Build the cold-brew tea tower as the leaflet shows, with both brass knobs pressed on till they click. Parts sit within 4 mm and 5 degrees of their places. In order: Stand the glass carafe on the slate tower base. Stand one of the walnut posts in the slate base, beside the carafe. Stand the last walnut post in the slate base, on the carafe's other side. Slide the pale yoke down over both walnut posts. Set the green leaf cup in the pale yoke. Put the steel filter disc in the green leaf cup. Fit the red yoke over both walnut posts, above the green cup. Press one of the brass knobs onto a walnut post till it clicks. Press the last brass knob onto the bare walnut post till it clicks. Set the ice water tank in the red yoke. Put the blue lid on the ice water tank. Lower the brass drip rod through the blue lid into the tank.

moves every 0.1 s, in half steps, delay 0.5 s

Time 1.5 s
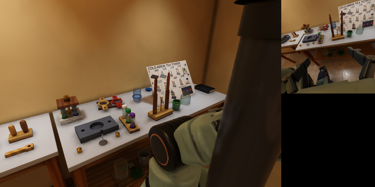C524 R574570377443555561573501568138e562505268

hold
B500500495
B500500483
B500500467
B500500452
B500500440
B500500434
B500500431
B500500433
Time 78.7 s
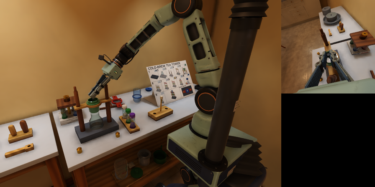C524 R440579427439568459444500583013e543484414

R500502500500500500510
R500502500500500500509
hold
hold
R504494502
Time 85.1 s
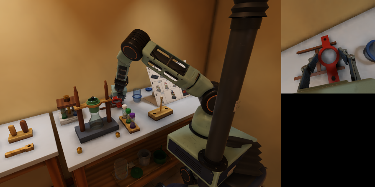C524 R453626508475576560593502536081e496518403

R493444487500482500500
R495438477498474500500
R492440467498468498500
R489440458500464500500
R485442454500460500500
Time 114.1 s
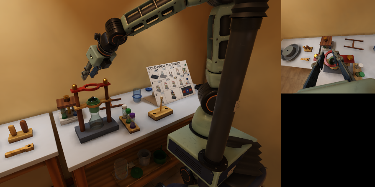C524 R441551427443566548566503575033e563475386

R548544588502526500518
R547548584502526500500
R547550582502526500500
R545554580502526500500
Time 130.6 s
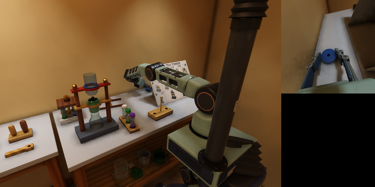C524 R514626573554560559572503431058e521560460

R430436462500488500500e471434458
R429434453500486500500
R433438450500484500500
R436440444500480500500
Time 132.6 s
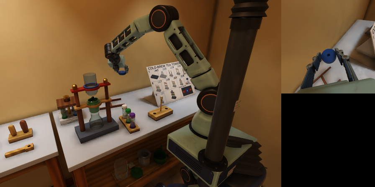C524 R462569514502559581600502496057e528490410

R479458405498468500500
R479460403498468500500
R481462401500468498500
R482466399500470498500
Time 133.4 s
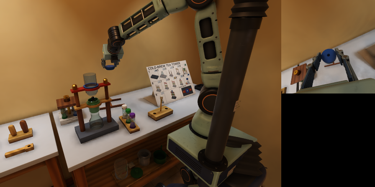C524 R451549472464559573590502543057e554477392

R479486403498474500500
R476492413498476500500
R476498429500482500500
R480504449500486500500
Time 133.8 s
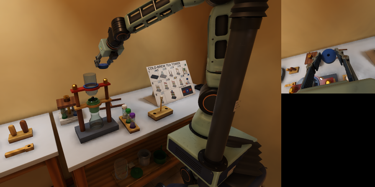C524 R447542450449559563578501562057e565475386

R486504468500492500500
R494504485500496500500
R497502494500498500500
hold
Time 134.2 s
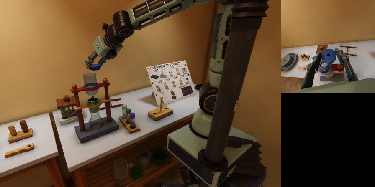C524 R442540430438559553566501575057e569475383

hold
hold
hold
hold
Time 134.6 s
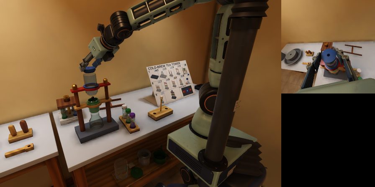C524 R440541424436559550562501579057e569475383

R498506500
R496512502
R498518502
R500518502
R500516500
R500512500
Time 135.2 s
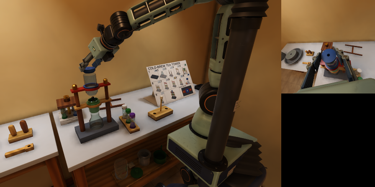C524 R440540424436559549561501579057e568475384

R500506500
hold
hold
R500502500500500500512
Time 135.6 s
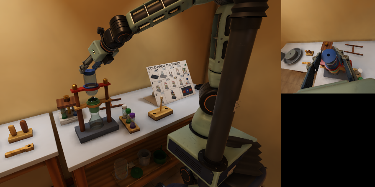C524 R439544424436559549561501579057e567475384

hold
hold
hold
R500498498
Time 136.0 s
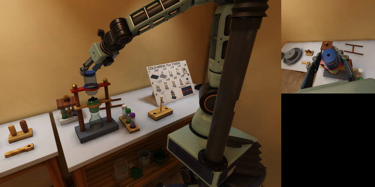C524 R439545424436559549561501579057e567475384

R507492495
R515486490
R532478484500502500500
R548474481500508500500
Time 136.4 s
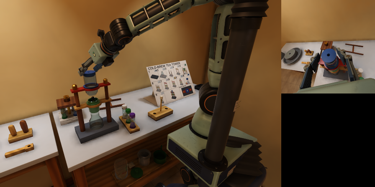C524 R439545424436559549561501579070e567475384

R567482492498518500500
R579496509498528498500e545504493
R584512524498532496500e535504496
R587524534498536498491e527502495
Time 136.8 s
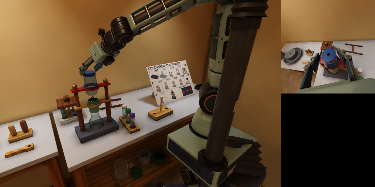C524 R442543422436558549561501579070e571475383

R586532540496538498500
R583538544496538498483
R579542545498538498500
R577544545498538498488
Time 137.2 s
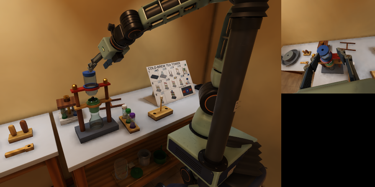C524 R456541422444559557572502569070e581476380

R577546545496538498500
R575546545496536498500
R573550545498538498500
R571552545498538498500
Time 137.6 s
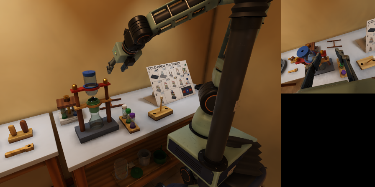C524 R475548430461561569588503547051e584476379

R571554545498536500500
R571554545496536500500
R570554542496536500500
R568556542498536500500
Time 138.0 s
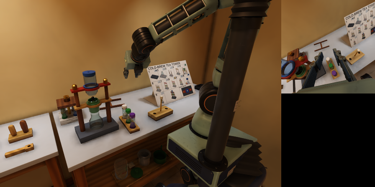C524 R491558440482564575598503521043e581476379

R568556540498536500500
R564554538496534500500
R555548533498530502500
R543540525498524502500
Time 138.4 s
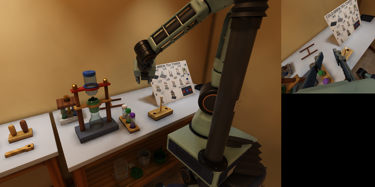C524 R506570450503566575600503494043e574475382

R532528516498518500500
R519516510500512500500
R509508505
R504504502500502500500
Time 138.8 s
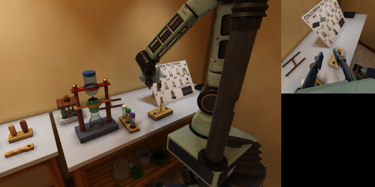C524 R521583459522567571595503468043e564475388

hold
R500500500
hold
hold
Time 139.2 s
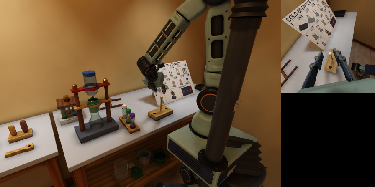C524 R527588463530568567590503457043e559476391

hold
R502506502
R505514507
R509526513498500500500
R508534515
R508534517
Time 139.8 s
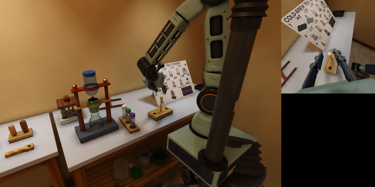C524 R527589463530568567590503457043e559476391

R507528513
R505518509
R504512504
hold
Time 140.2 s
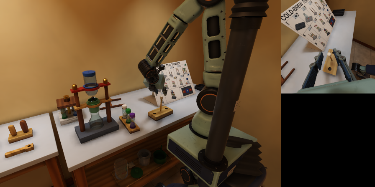C524 R528594465530569566590503456043e555477394

hold
hold
R500500500500500498460
R500500500500500498460
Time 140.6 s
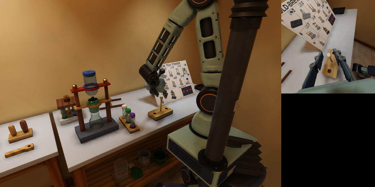C524 R529598467530569566590503456043e552478397

R498500500500500500460
R500500500500500500465
hold
hold
hold
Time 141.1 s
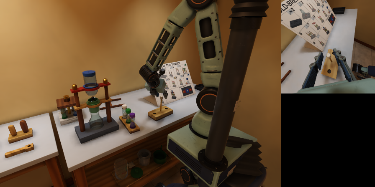C524 R530598467530568566590502456040e551478398

hold
hold
hold
R500488500
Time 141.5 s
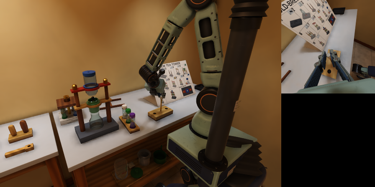C524 R530598467530568566590502456017e551478398

R500476500
R500466500
R496458500500498500500
R485442494500492500500
R473430489500486500500
R456422481500478500500
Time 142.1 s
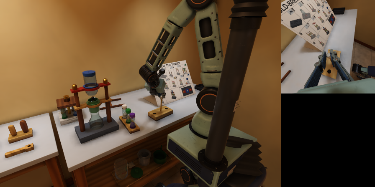C524 R530597467531568566590502457017e554477396

R442416475500470500500
R435416470502468500500
R431416470502466500500
R429420468500468500500
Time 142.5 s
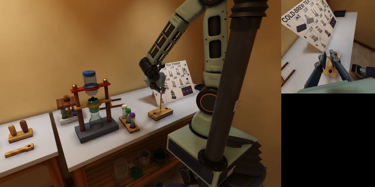C524 R528586467528569567592502460017e564475389

R427424467500468500500
R423424467500468500500
R424424465500468500500
R424424465500468500500
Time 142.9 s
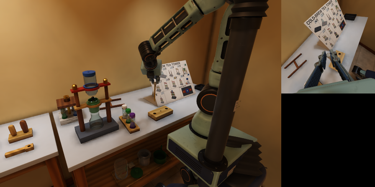C524 R515567461512568572598502481017e577475380

R424426463502470502500
R424430463502470502500
R420428462500468500500
R420430462500470500500
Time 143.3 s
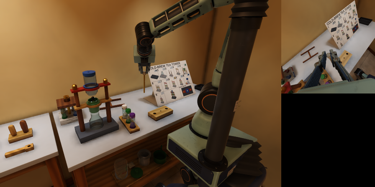C524 R499550453495568573600502505017e583476377

R418432460500470502500
R416438460502470502500
R414438460502468502500
R412448458502468502500
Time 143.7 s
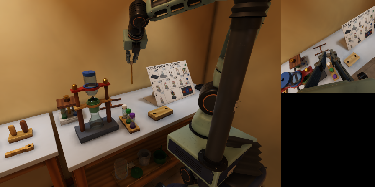C524 R483534445478567571596502528017e583476378

R410452457500468502500
R416468460500472500500
R427480467500476500500
R446492476502482502500
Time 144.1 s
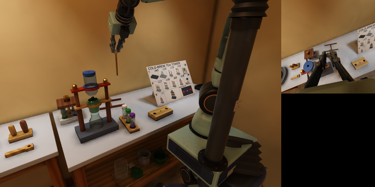C524 R465519436463567564588501548017e577475381

R464498482502488502500
R479502490
R492502497500498502500
R498500500
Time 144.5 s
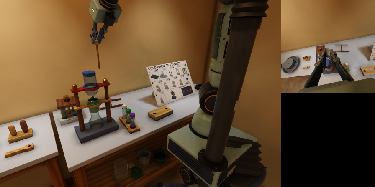C524 R447510427451567555575501566017e567475384

hold
hold
hold
hold
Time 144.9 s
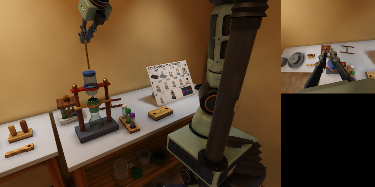C524 R440510424446566552570501572017e564475385

R500504500
R502508500
R502512500
R502512500
R500512500
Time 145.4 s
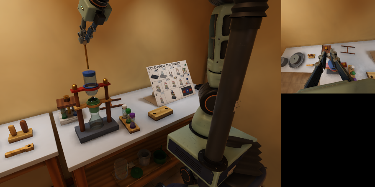C524 R440510424446566552570501572017e564475385

R500514500
R500522500
R500530500
R498542500500500498500
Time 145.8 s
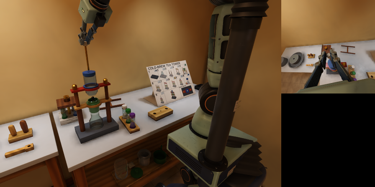C524 R440512424446566552570501572017e565475385

R498552500
R498558500498500498500
R500558500
R500556500
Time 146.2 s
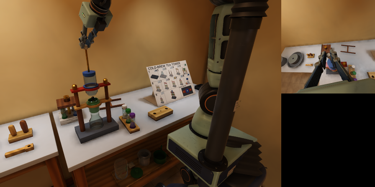C524 R440517424446566552570501572017e565475385

R500554500
R502550500
R502542500
R500526500
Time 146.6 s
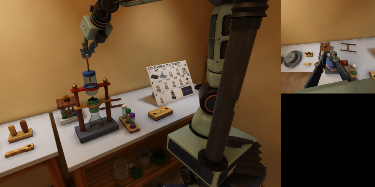C524 R439529424446567551570501572017e564475385

R500512500
R500504500
hold
hold
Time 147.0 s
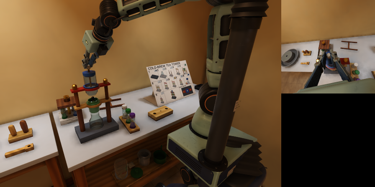C524 R439540424446567551570501572017e562475385

R500502500502500500511
hold
hold
hold
R504494496
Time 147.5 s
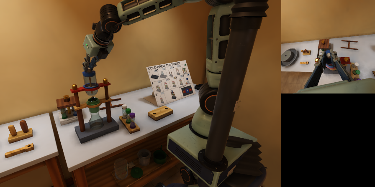C524 R439541424446567551570501572017e562475385

R509488491
R518474482
R530458471
R530460471
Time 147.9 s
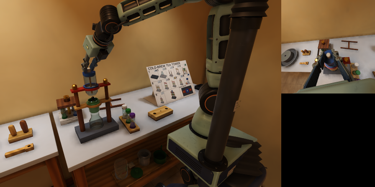C524 R439542424446567552570501572028e562475385

R516480484
Re501500508
hold
hold
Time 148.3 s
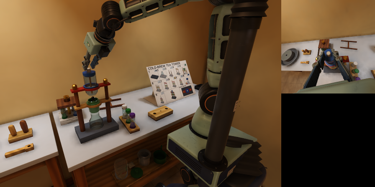C524 R443536421446567552570501572028e567475384

hold
Re499500510
R505492495500500500540
R523466473500498500540
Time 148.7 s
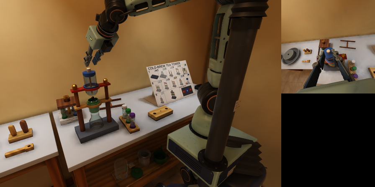C524 R445534418446567551569501572028e569475384

R543440459500500500540
R546436455500500500536
R535450462
R525464473
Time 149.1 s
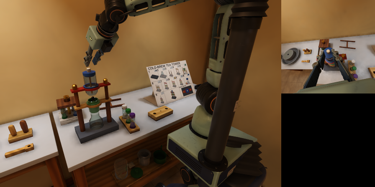C524 R445533418446567551569501572028e569475385

R516478482e509502509
R507490491e501502510
R502496496e497500508
Re497500506
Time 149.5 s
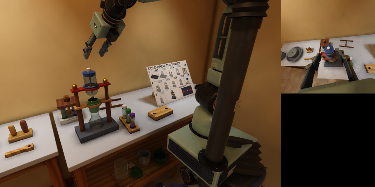C524 R454521409446567551569501572071e578475386

R500498500
hold
hold
hold
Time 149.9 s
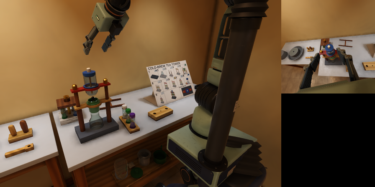C524 R456518407446567551569501572071e580476388

hold
hold
hold
hold
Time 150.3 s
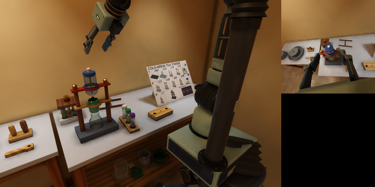C524 R456518407446567551569501572071e579476389

hold
hold
hold
hold
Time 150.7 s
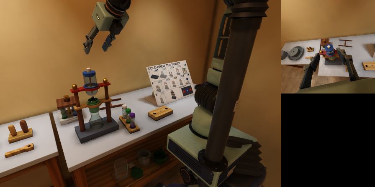C524 R456518407446567551569501572071e579476389

hold
hold
hold
hold
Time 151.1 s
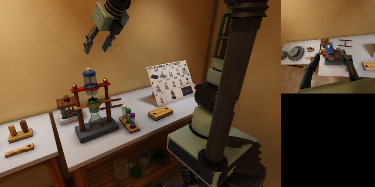C524 R456518407446567551569501572071e579476389

done
